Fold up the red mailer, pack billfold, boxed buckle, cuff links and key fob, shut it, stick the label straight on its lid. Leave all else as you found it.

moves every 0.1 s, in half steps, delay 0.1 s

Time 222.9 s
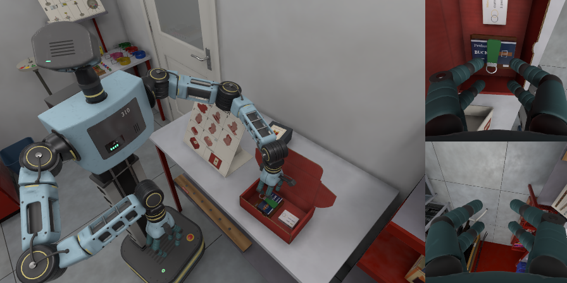C544 R436703342505597477566514574027t518478630i519521630m481521630r481479630e365657315 L533707397501600500436500423028t518523630i519479630m481479630r481521630e501643468

R393472464523464511500t500496502i500505502m500506502r500494502 L452374539499418502500
R396474463523464511500 L453386542501414503500
R397474461523462511500 L452406543501412503500
R404476464522466509500m500504501 L452424543501410503500
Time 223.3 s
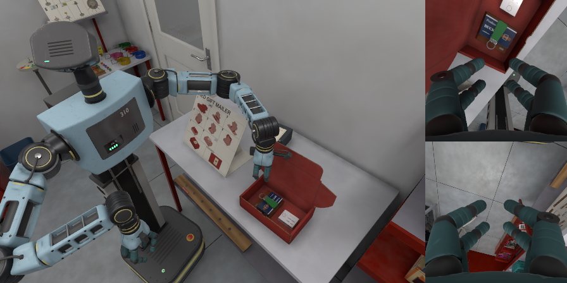C544 R419698336503600491549507587030t518476631i519522631m481522631r481478631e343646314 L525687403501600499478499402033t518525631i519476631m481476631r481524631e501637477

R429480477517476506500 L450448543501410503500
L450468543501410503500
R486496497504494502500 L452484543501412503500
R498498499 L454494544501412503500
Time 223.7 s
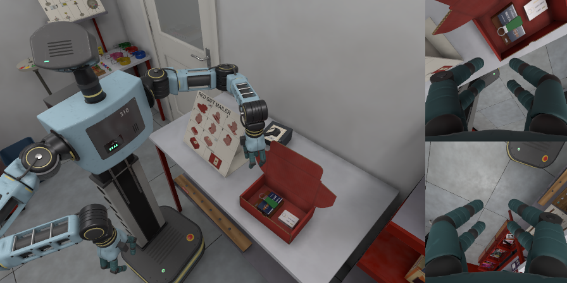C544 R408696333501600500537500593033t518475632i519525631m481525631r481475631e333639316 L517678409501600499529499404034t518525631i519476631m481475631r481525631e500636485

L453498542501410503500
L450500543501410503500
L450500543501410503500
L450502543501412503500
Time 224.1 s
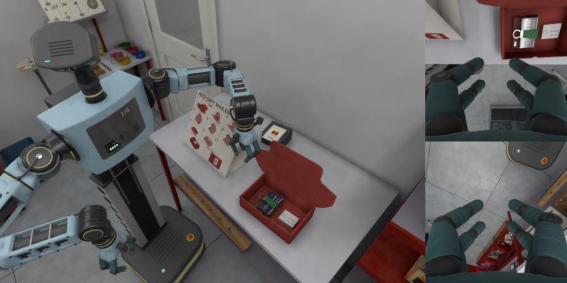C544 R408696332500600500536500593034t518475632i519525631m481525631r481475631e333639316 L510678416501600499572499431034t518525631i519476631m481475631r481525631e498636492

L450508543501412503500
R499500502 L452516543501410503500
L452528543501410503500
L450538543501410503500
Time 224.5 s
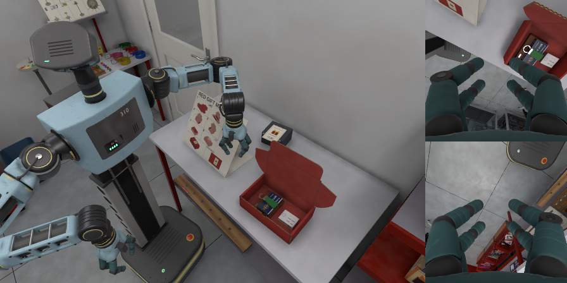C544 R408696332500600500536500593034t518475632i519525631m481525631r481475631e333639316 L502680423501600500597499476034t518525631i519476631m481475631r481525631e495635500

L450550543502412501500
L450558543500412500500
L450566543500412500500
L454564540499416502500
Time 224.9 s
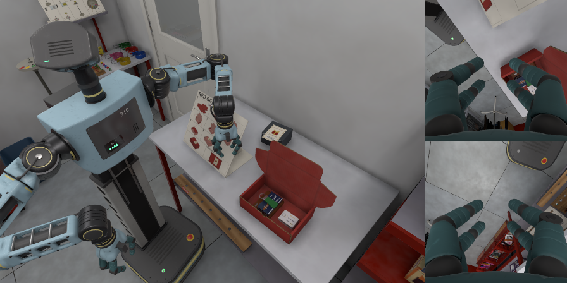C544 R408696332500600500536500593034t518475632i519525631m481525631r481475631e333639316 L494688430501600500596499527034t518525631i519476631m481475631r481525631e491636507

L466546528501440503500
hold
hold
L499502502500498500500
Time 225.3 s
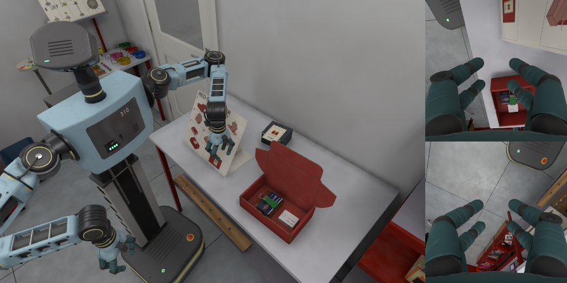C544 R408696332500600500536500593034t518475632i519525631m481525631r481475631e333639316 L489695434500600500583500556034t518525631i519476631m481475631r481525631e489636510

L499500502
hold
hold
hold
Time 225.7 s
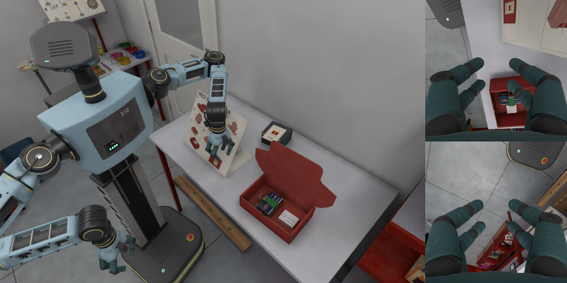C544 R408696332500600500536500593034t518475632i519525631m481525631r481475631e333639316 L489696434500600500582500557034t518525631i519476631m481475631r481525631e489636511

hold
R498500504
hold
hold
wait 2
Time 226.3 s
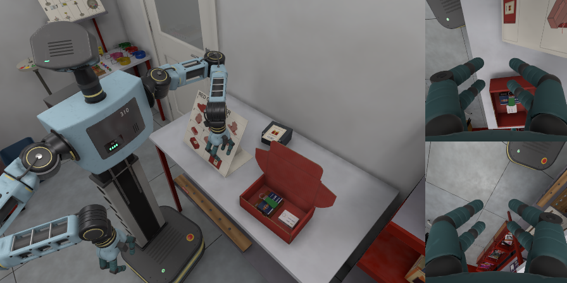C544 R408696333500600500536500593034t518475632i519525631m481525631r481475631e333639316 L489696434500600500582500557034t518525631i519476631m481475631r481525631e489636510

B501499502
B502496506
B505491514
B508485522
B511480529
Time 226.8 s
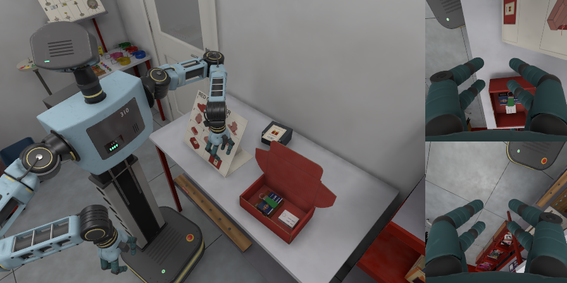C544 R410695331500600500534500594034t518475632i519525631m481525631r481475631e337639310 L488696435500600500581500559034t518525631i519476631m481475631r481525631e485636510

B513476536
R497500496 B516472543
B518468550
B521464556
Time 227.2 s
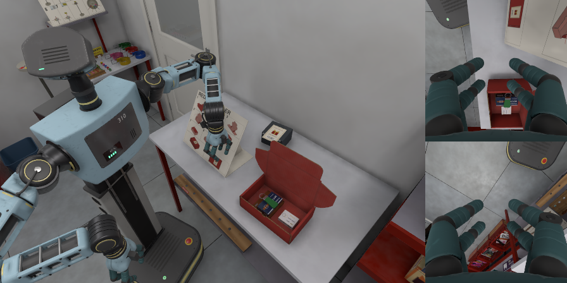C544 R420696322500600500523500597034t518475632i519525631m481525631r481475631e350639292 L486696434500600500574500567034t518525631i519476631m481475631r481525631e474636509

B524460562
B526456567
B528454571
B529452576
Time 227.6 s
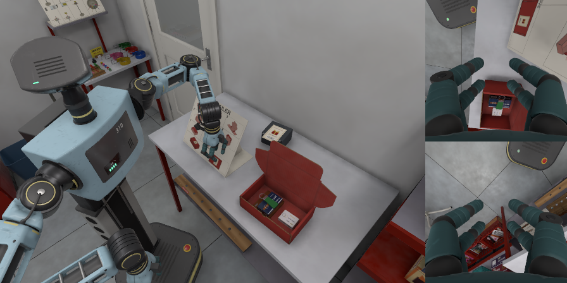C544 R438696311500600500505500600034t518475632i519525631m481525631r481475631e376639268 L482696433500600500560500580034t518525631i519476631m481475631r481525631e456636505

B531449580
B532447583
B534446584
B534445586
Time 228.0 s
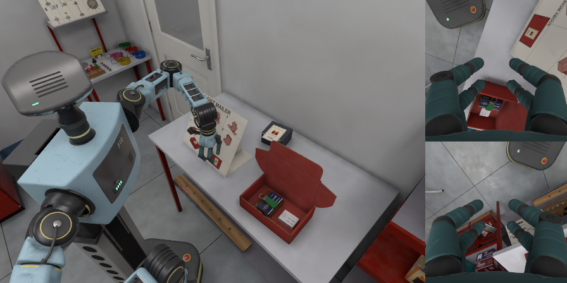C544 R463696302500600500482500598034t518475632i519525631m481525631r481475631e414639246 L478696431500600500540500592034t518525631i519476631m481475631r481525631e435636495

B535444587
B535444588
B535444587
B534445586
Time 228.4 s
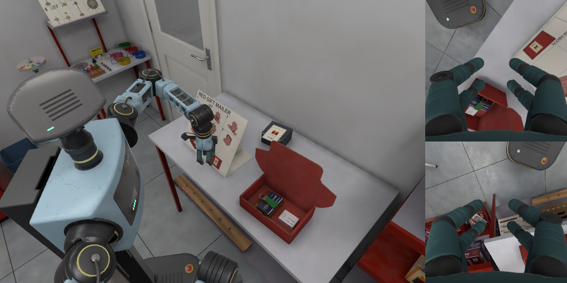C544 R492696299500600500457500591034t518475632i519525631m481525631r481475631e458639233 L474696428500600500516500599034t518525631i519476631m481475631r481525631e417636479

B533446585
B532448583
B531450579
B530452575
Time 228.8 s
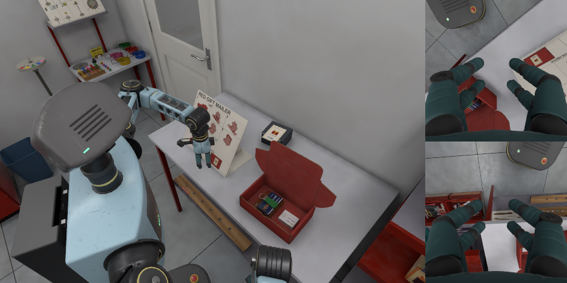C544 R520696303500600500437500577034t518475632i519525631m481525631r481475631e503639231 L471696424500600500491500600034t518525631i519476631m481475631r481525631e403636460

B528454571
B526457567
B523460561
B521464555
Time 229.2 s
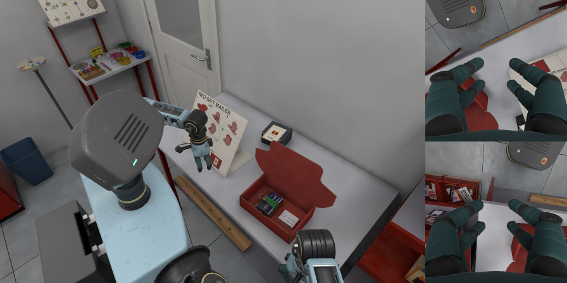C544 R542696312500600500422500563034t518475632i519525631m481525631r481475631e538639237 L470696420500600500472500596034t518525631i519476631m481475631r481525631e396636442

B518468549
B516472543
B513477536
B511481529
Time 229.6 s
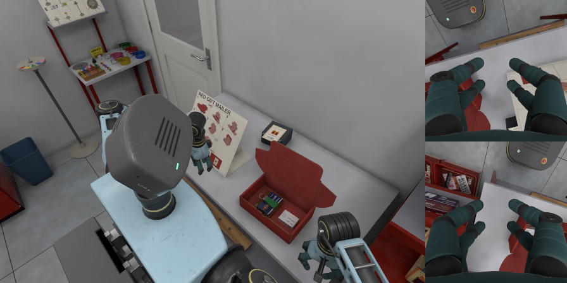C544 R555696320500600500415500552034t518475632i519525631m481525631r481475631e561639245 L469696418500600500459500591034t518525631i519476631m481475631r481525631e393636430

B507486521
B505491514
hold
hold
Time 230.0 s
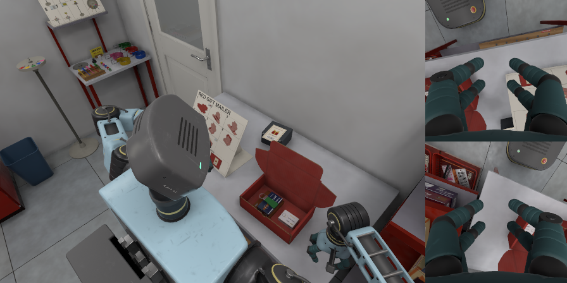C544 R560696324500600500412500547034t518475632i519525631m481525631r481475631e568639248 L469696417500600500454500589034t518525631i519476631m481475631r481525631e393636426

hold
R510492529504478502500 L498458499
R527488560507454504500 L502414496500502500500
R539482584511438505500 L505380494
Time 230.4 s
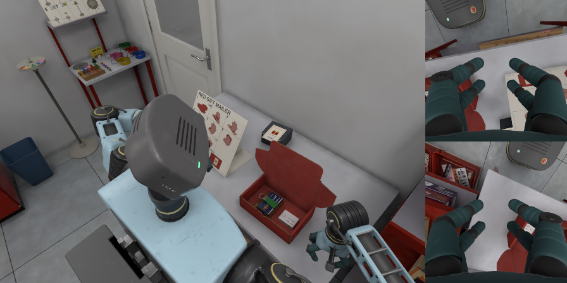C544 R561695327500600501409499542034t518475632i519525631m481525631r481475631e569641251 L468692417500600500454500589034t518525631i519476631m481475631r481525631e393635426

R542482592513432506500 L507372495
R542480592513430504500 L509372495498504499500
R541480594514430503500 L516374494497510496500
R539480597515430501500 L537384493491522491500
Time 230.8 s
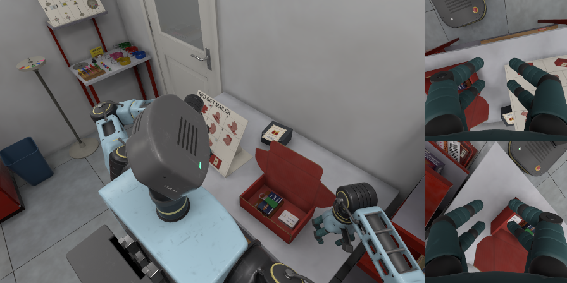C544 R568692342494600506400494504034t518475632i519525631m481525631r481475631e573646264 L470671416501600500455500589034t518525631i519476631m481475631r481525631e396632428

R541482602518430500500 L563400493487534485500
R542482605518428500500 L594434495482546478500
R543482608519428498500 L614466495481556471500e580508523
R543482608520428496500 L624488496481562466500
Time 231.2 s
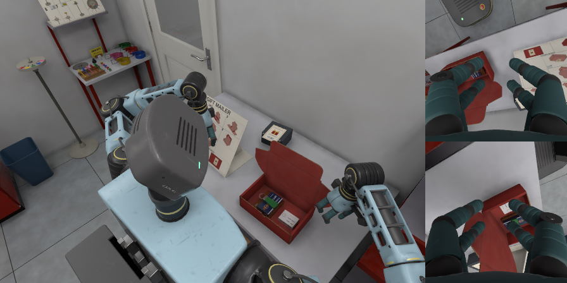C544 R575689359489599511407494463034t518475632i519525631m481525631r481475631e575649280 L482656416509599492474510596034t518525631i519476631m481475631r481525631e409632433

R539482602520432496500 L626498497484564461500
R526486570515452496500 L626500497485562457500
R513492537 L628500498487560454500
L628500498491558451500
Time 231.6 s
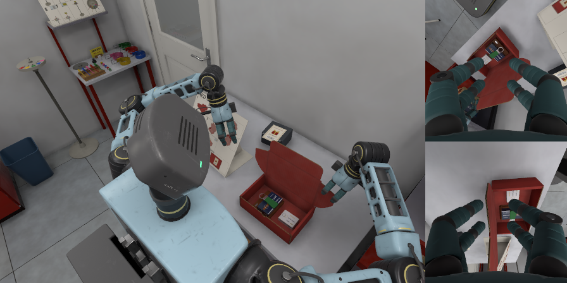C544 R581687375485598516426499433034t518475632i519525631m481525631r481475631e574648293 L503656415523594476513522597034t518525631i519476631m481475631r481525631e422635435

R500498500 L629500496491558449500
L629500496495554446500
L628504498496552445500
L625514499499548444500
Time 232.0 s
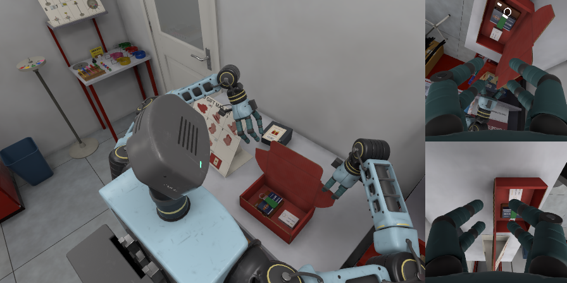C544 R581686376485598517427501432034t518475632i519525631m481525631r481475631e574648293 L525655415537584460550518585034t518525631i519476631m481475631r481525631e436640433

L614530498499544446500
L583562498500532458500
L550588498502518474500
L521576499
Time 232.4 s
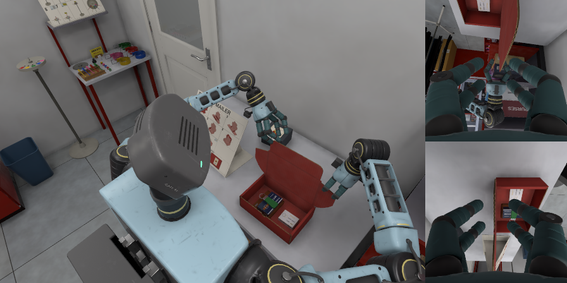C544 R582687376485598517427501432034t518475632i519525631m481525631r481475631e574648292 L543661414547572449572502569034t518525631i519476631m481475631r481525631e445647430

L504546500
L498516499
hold
hold
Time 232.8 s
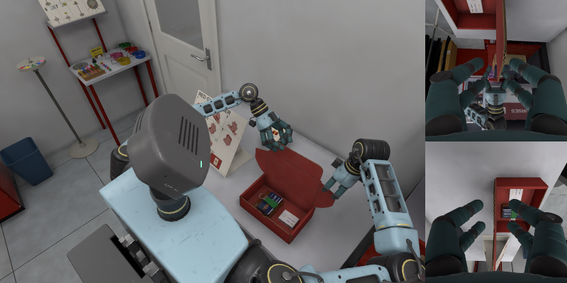C544 R581686376485598517427501432034t518475632i519525631m481525631r481475631e574648292 L545669415549571449573499568034t518525631i519476631m481475631r481525631e445649429

hold
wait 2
R497498501 L496498500
hold
hold
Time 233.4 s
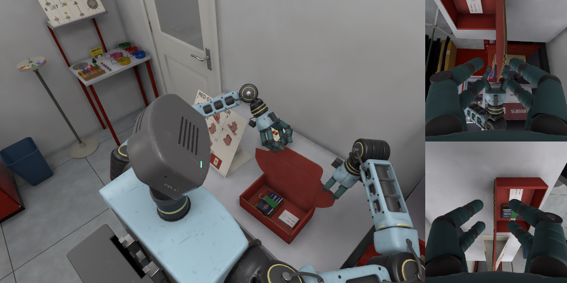C544 R581686376485597517427501432034t518475632i519525631m481525631r481475631e574648293 L545669415549571449573499569034t518525631i519476631m481475631r481525631e444649429

R498498499
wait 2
R497520501 L514516485500502500500
R497542501 L531534473
R496560503499502502500 L545548462500504500500
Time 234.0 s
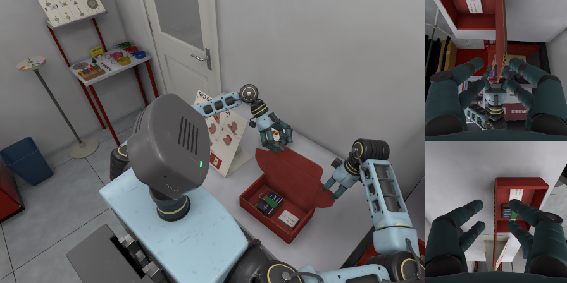C544 R581689376485598517427501432034t518475632i519525631m481525631r481475631e574649293 L547671413548571448573499568034t518525631i519476631m481475631r481525631e446650428

R497560501 L547548463
R497542501 L532534471500502500500
hold
hold
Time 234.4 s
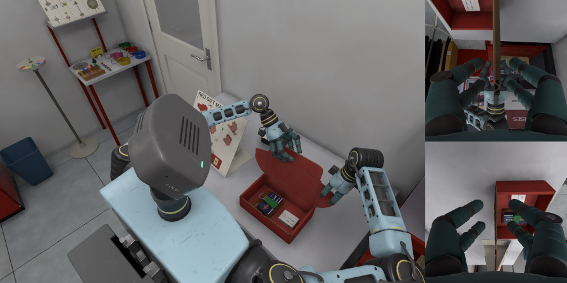C544 R581697377484597516426500433034t518475632i519525631m481525631r481475631e573651293 L553678408547571447574500567034t518525631i519476631m481475631r481525631e452652426

hold
hold
R498500499
Rt500506500i500495500m500495500r500505500 Lt500495500i500506500m500505500r500495500
hold
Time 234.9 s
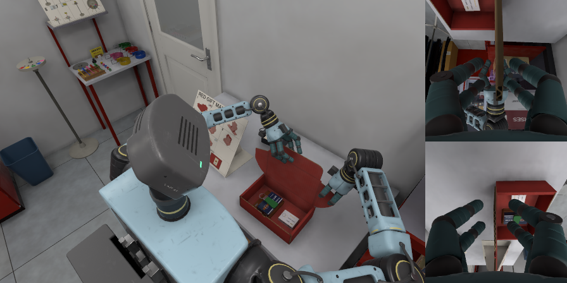C544 R581697377485597516426500433033t518475632i519525631m481525631r481475631e573651293 L553678408547571448574500567034t518525631i519476631m481475631r481525631e452652426

Rt500506500i500495500m500495500r500505500 Lt500495500i500506500m500505500r500495500
Rt500506500i500495500m500495500r500505500 Lt500495500i500506500m500505500r500495500
Rt500506500i500495500m500495500r500505500 Lt500495500i500506500m500505500r500495500
Rt500506500i500495500m500495500r500505500 Lt500495500i500506500m500505500r500495500
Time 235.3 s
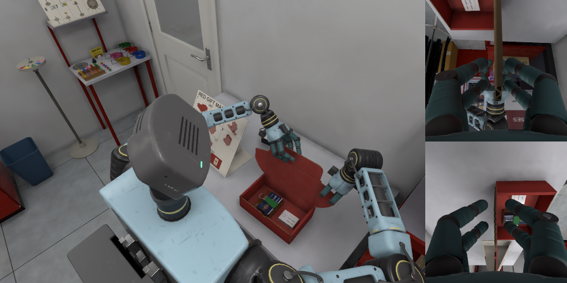C544 R581697377485597516426500433019t518483632i519519631m481518631r481481631e573651293 L553678408547571448574500567019t518518631i519483631m481481631r481519631e452652426

Rt500506500i500495500m500495500r500505500 Lt500495500i500506500m500505500r500495500
Rt500506500i500495500m500495500r500505500 Lt500495500i500506500m500505500r500495500
Rt500506500i500495500m500495500r500505500 Lt500495500i500506500m500505500r500495500
Rt500506500i500495500m500495500r500505500 Lt500495500i500506500m500505500r500495500
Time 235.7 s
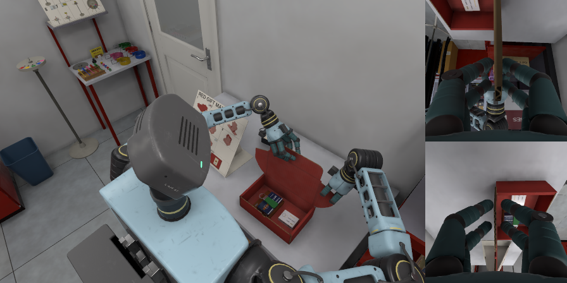C544 R581697377485597516426500433006t518491632i519513631m481513631r481487631e573651293 L553678408547571448574500567006t518512631i519490631m481487631r481513631e452652426

Ri500495500m500495500r500505500 Lt500495500i500505500m500505500r500495500
Rt501501499i500495500m500495500r500505500 Lt500495500i500500499m500505500r500495500
Ri500499500m500495500r500505500 Lt500499500i500503499r500499500
Rt500509496i500490495m500492496r500508496 Lt500490494i500519490m500515492r500485492
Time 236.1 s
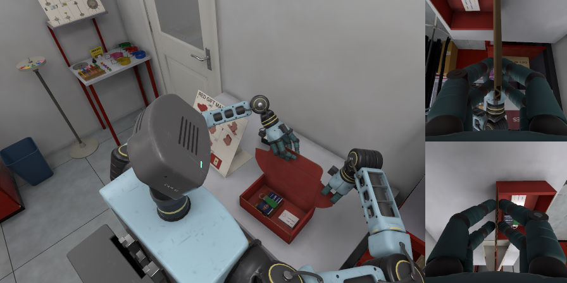C544 R581697377485597516426500433000t518493632i519510632m481508632r481492632e573651293 L553678408547571448574500567000t518508632i519491632m481492632r481509632e452652426

Rt500519490i500476486m500477486r500523486 Lt500481488i500533479m500529481r500472482
Rt500527483i500464474m500466474r500534474 Lt500474482i500540468m500536470r500463471
Rt500528482i500462471m500464471r500536472 Lt500475484i500539469m500535472r500464472
Rt500527482 Lm500534473
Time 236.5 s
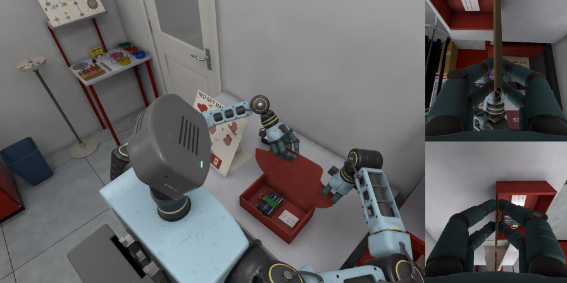C544 R581698377485597516426500433000t519496631i519508631m481506631r481494630e573652293 L553678408547571448574500567000t518506630i519494631m481495630r481507630e452652426

Lr500465473
Rt500526483
L495500497509500491500
L490500493524500474500
L484502488535500459500
L480504486544500450500
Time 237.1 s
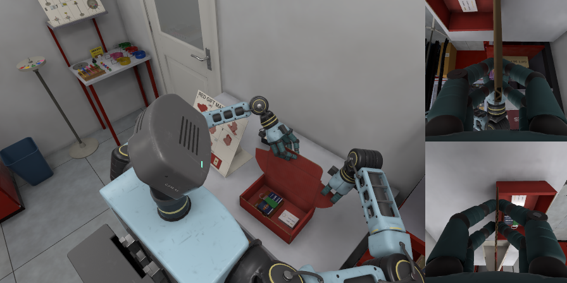C544 R581698377485597516426500433000t519496631i519508631m481506630r481494630e573652293 L553678407553571453574489567000t518506630i519494631m481495630r481507630e447654427

L478506485546500447500
L480508486549500446500
L481508484549502446500
L483510485549502446500t500476485m500532475r500464472
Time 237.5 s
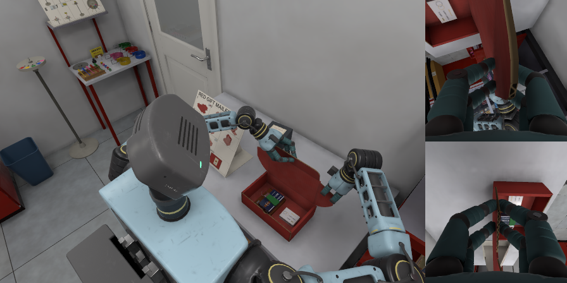C544 R581698377485597516426500433000t519496630i519508631m481507631r481494630e573652293 L550679406573562471565452559000t518506630i519494631m481496629r481508630e433658428

L483510485549502446500
L483512485549500446500
L483512485550500444500
L485514486550500444500
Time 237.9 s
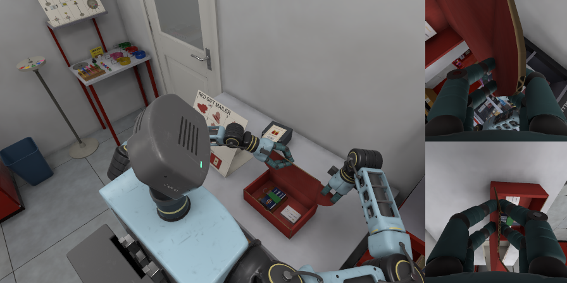C544 R581697377485597517426500433000t519496630i519508631m481507631r481494630e573651293 L548681404589543485545421542000t518506630i519494631m481496629r481508631e423665425

L488514488551500445500e456580434
L490516488550500447500m500531477e462590417
L491518491550500447500e471588408
Rt499525484i500462470m500464471r500534474 L490522493550498447500
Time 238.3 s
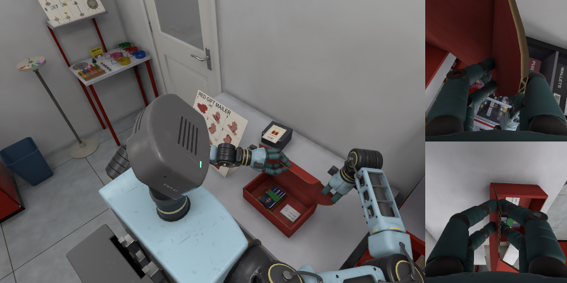C544 R581697377485597517426500433000t519496630i519508631m481507631r481495630e573651293 L547683402598517492518403517000t518506630i519493631m481496629r481508631e416678413

L492522494551498445500
L493522496550496444500
L495522497550498444500
L498520499549498446500
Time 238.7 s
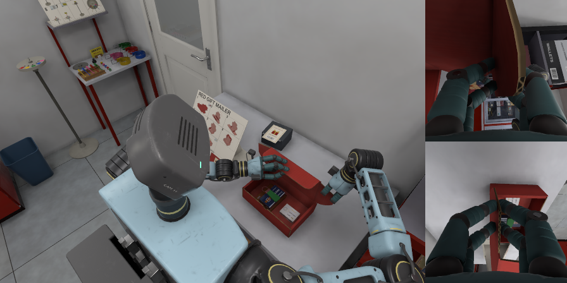C544 R581697377484597517426500433000t518496630i519508631m481507631r481495630e573652293 L546686401599488493487401490000t518506630i519493631m481496629r481508631e416687402

L498518499550498447500
L500518500549498446500
L497510501534498463500t500477485i500539468m500530478r500463471e548494515
L497498501505498494500e511484528
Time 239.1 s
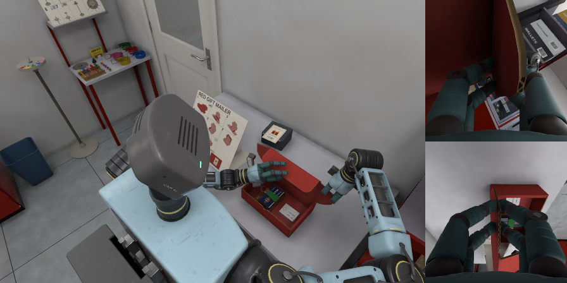C544 R581697377484597518426500432000t518496630i519508631m481507631r481495630e573652293 L546690401591461486459416464000t518506630i519493631m481496629r481508631e424688402

L497486501480498523500e474474536
L496480500464498542500e458472535
L495478497458498549500e455476525
L495478497456500550500e461490503
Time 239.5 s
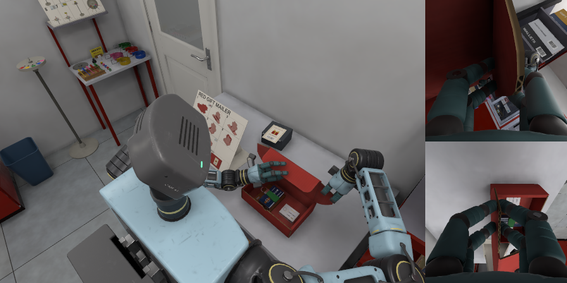C544 R581697377484597518426500433000t518496630i519508631m481507630r481495630e573651293 L546689402595471491470408473000t518506630i519493631m481496629r481508630e419683408

L497478496456500550500
L499478497456500550500
L499478497456500550500
Ri501461469r501533475 L498480499457500548500
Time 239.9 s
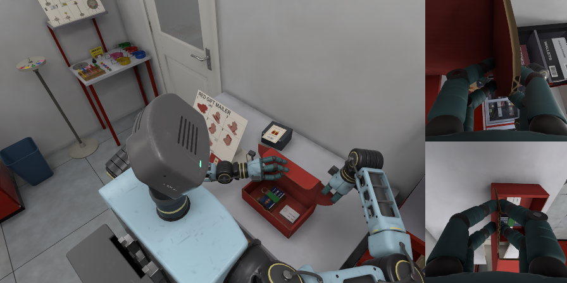C544 R581697377484597517426500433000t518496630i519508631m481507630r481495630e573651293 L546686402600498494498400499000t518506630i519494631m481496629r481508630e415686403

L499480502457498548500
L500480504458498551500i500539468r500463470
L504480506458498551500e559504507
Rt500525485m501463470 L506480505458498551500e565488532
